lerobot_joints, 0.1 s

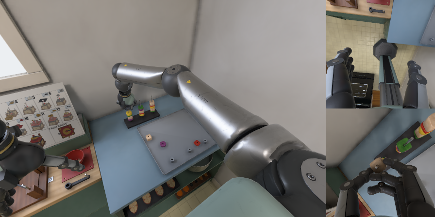R joints 92 12 -111 42 -61 1 -107, 790 -196 164, 36 -6 -93, -59 -79 -17, 0, tips 0 -26 145, 23 14 147, 0 -15 123, -23 -20 110. L joints 138 34 -112 130 -69 34 -85, 389 134 365, 0 0 -100, 0 -100 0, 126, tips 0 76 145, 23 -74 147, 0 -74 147, -23 -74 147. Torso joints 844. Base. Head -32 42. Camera 127 -44 728, 63 -39 -67, -53 -85 0
{"right_j1.pos": 91.5, "right_j2.pos": 12.0, "right_j3.pos": -110.6, "right_j4.pos": 42.3, "right_j5.pos": -61.3, "right_j6.pos": 1.2, "right_j7.pos": -107.4, "right_grip.pos": 0, "right_thumb_x.pos": 0.0, "right_thumb_y.pos": -25.9, "right_thumb_z.pos": 145.3, "right_index_x.pos": 23.0, "right_index_y.pos": 14.4, "right_index_z.pos": 146.9, "right_middle_x.pos": 0.0, "right_middle_y.pos": -15.0, "right_middle_z.pos": 123.1, "right_ring_x.pos": -23.0, "right_ring_y.pos": -20.4, "right_ring_z.pos": 110.0, "left_j1.pos": 138.2, "left_j2.pos": 34.0, "left_j3.pos": -111.7, "left_j4.pos": 130.3, "left_j5.pos": -69.2, "left_j6.pos": 34.0, "left_j7.pos": -84.9, "left_grip.pos": 100, "left_thumb_x.pos": 0.0, "left_thumb_y.pos": 75.7, "left_thumb_z.pos": 144.9, "left_index_x.pos": 23.0, "left_index_y.pos": -74.0, "left_index_z.pos": 146.6, "left_middle_x.pos": 0.0, "left_middle_y.pos": -74.0, "left_middle_z.pos": 146.6, "left_ring_x.pos": -23.0, "left_ring_y.pos": -74.0, "left_ring_z.pos": 146.6, "t1.pos": 844.3, "forward.pos": 0.0, "left.pos": 0.0, "turn_left.pos": 0.0, "pan.pos": -31.8, "tilt.pos": 41.7}

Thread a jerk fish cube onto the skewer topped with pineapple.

{"right_j1.pos": 89.0, "right_j2.pos": 11.7, "right_j3.pos": -111.2, "right_j4.pos": 41.0, "right_j5.pos": -58.9, "right_j6.pos": 0.7, "right_j7.pos": -107.7, "right_grip.pos": 0, "right_thumb_x.pos": 0.0, "right_thumb_y.pos": -23.3, "right_thumb_z.pos": 144.7, "right_index_x.pos": 23.0, "right_index_y.pos": 11.0, "right_index_z.pos": 145.9, "right_middle_x.pos": 0.0, "right_middle_y.pos": -15.2, "right_middle_z.pos": 122.9, "right_ring_x.pos": -23.0, "right_ring_y.pos": -20.3, "right_ring_z.pos": 110.3, "left_j1.pos": 138.2, "left_j2.pos": 34.0, "left_j3.pos": -111.7, "left_j4.pos": 130.4, "left_j5.pos": -69.2, "left_j6.pos": 34.0, "left_j7.pos": -84.9, "left_grip.pos": 100, "left_thumb_x.pos": 0.0, "left_thumb_y.pos": 75.7, "left_thumb_z.pos": 144.9, "left_index_x.pos": 23.0, "left_index_y.pos": -74.0, "left_index_z.pos": 146.6, "left_middle_x.pos": 0.0, "left_middle_y.pos": -74.0, "left_middle_z.pos": 146.6, "left_ring_x.pos": -23.0, "left_ring_y.pos": -74.0, "left_ring_z.pos": 146.6, "t1.pos": 844.4, "forward.pos": 0.0, "left.pos": 0.0, "turn_left.pos": 0.0, "pan.pos": -31.7, "tilt.pos": 41.7}
